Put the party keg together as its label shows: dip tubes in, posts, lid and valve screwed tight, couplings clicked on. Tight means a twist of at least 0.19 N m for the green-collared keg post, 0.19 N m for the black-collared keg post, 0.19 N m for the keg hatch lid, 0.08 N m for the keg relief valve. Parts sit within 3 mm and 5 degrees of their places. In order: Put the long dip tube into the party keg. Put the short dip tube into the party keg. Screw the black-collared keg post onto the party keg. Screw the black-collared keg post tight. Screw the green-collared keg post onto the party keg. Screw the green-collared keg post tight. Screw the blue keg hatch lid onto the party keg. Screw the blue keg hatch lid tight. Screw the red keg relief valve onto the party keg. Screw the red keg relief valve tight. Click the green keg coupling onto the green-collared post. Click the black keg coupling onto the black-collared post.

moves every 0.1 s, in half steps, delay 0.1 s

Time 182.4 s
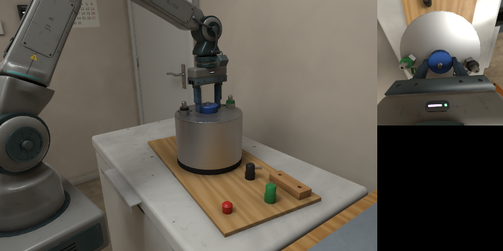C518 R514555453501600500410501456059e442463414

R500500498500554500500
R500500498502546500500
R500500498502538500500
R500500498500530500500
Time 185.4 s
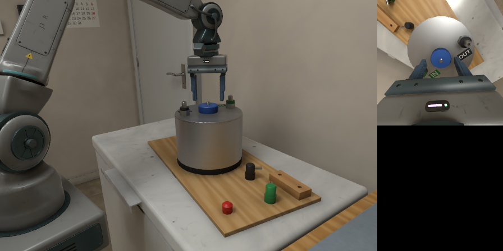C518 R514545451501600500402501518071e438462415

R509508403500416500500
R510520395500408500500
R510522395500408500500
R508524397500408500500
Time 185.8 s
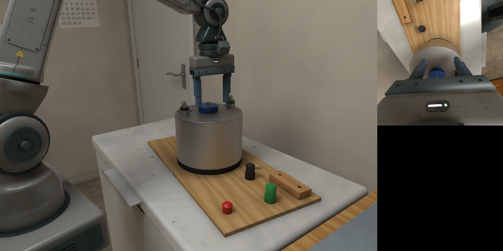C518 R516546431501600501409501458071e438456402

R510532399498410500500
R509544403498416500500
R508554410500420500500
R508558412500420500500
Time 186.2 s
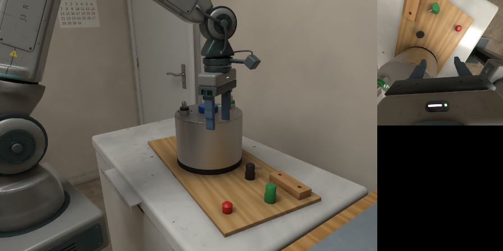C518 R518554409501600500452501412071e441454393

R508560412500422500500
R507564416500424500500
R507566428500434500500
R504566447498452498500
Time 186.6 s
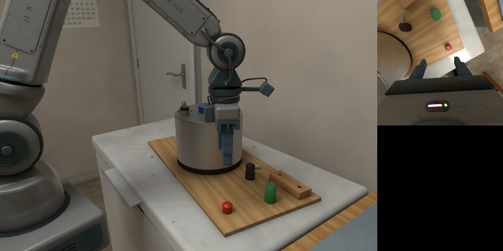C518 R520570389500600501512501401071e450457387

R503558467498470498500
R500544486500486500500
R501526494500496500500
R502510500
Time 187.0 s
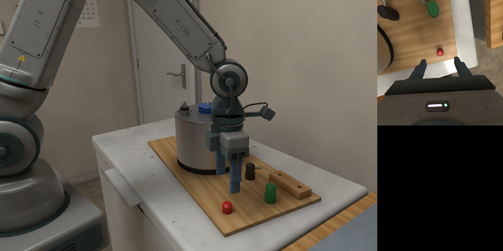C518 R520580385501600500526500403071e457460387

R500502502
hold
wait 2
R498500500500500500466
hold
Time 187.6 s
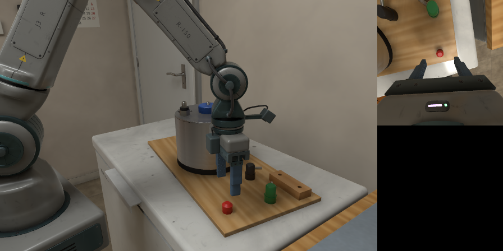C518 R520580385501600500526500403071e457460387

R500498500
hold
R500506500
R498522500
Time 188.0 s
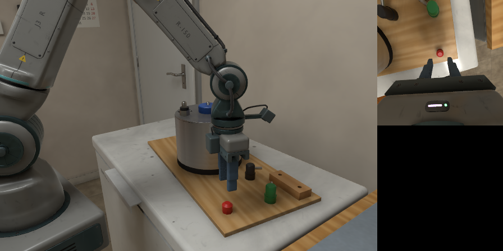C518 R520580385501600500526500403037e457460387

R498540498
R500554498
R500554500
R500542500
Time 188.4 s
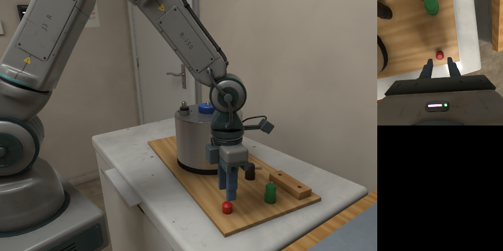C518 R520587385501600500526500403037e462463388

R500530500
R500522500
R500514500
R498506500
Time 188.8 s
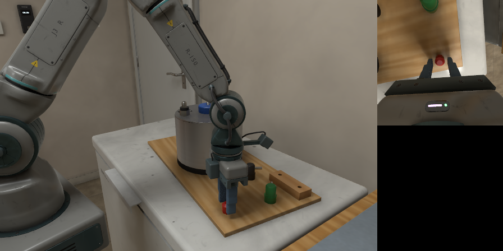C518 R520595385501600500526500403037e467466389

hold
R500500500
hold
R500500500500500500463
hold
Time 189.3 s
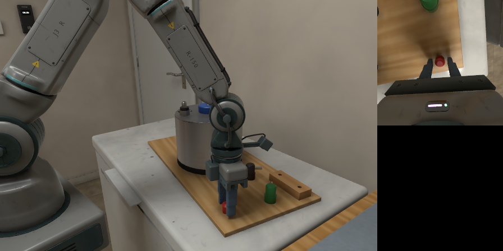C518 R520596385501600500526500403037e467466389

hold
hold
R500494500
R500480500
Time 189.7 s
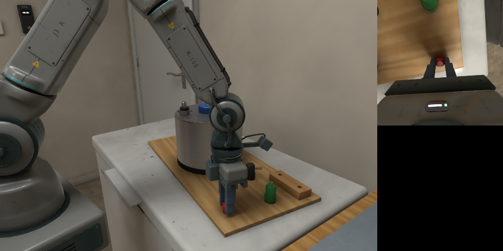C518 R520595385501600500526500403023e467466389

R500458502500496500500
R499430508500490500500
R499412518500478500500
R497406535500462500500
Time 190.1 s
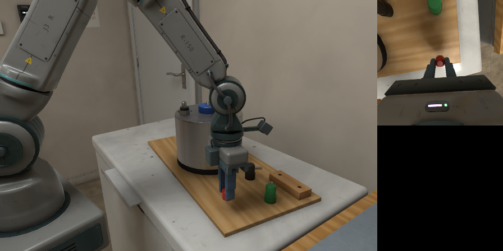C518 R520584386501600500531500405023e461462388

R496410549500444500500
R496418563500426500500
R495424570500416500500
R495426574500414500500
